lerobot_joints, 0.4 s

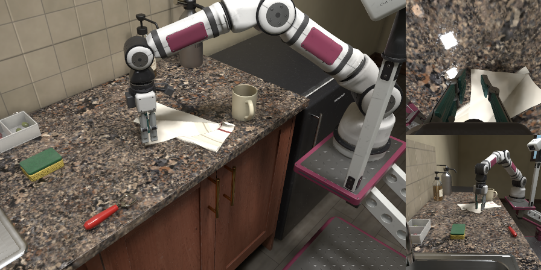R joints -41 49 19 61 -15 71 -7, 730 508 44, 0 0 -100, 91 -42 0, 32. Torso joints 350. Camera 15 989 669, 57 -56 -60, -71 -71 -1
{"j1.pos": -41.0, "j2.pos": 49.5, "j3.pos": 18.9, "j4.pos": 61.1, "j5.pos": -15.2, "j6.pos": 71.3, "j7.pos": -6.7, "grip.pos": 26, "t1.pos": 350.3}

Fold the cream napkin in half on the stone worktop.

{"j1.pos": -40.9, "j2.pos": 49.9, "j3.pos": 18.8, "j4.pos": 61.5, "j5.pos": -15.3, "j6.pos": 70.4, "j7.pos": -6.6, "grip.pos": 26, "t1.pos": 350.3}
